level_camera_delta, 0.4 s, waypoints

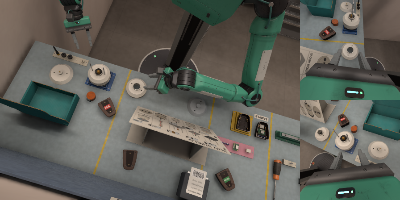R -228 847 554, 19 79 -59, -96 1 -29, 51. L 86 857 379, -64 73 24, 36 1 93, 54. Base. Camera 1030, 10 94 32, 99 -11 0

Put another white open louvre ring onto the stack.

R488485543505550500500 L477583524495507484500 B500500500
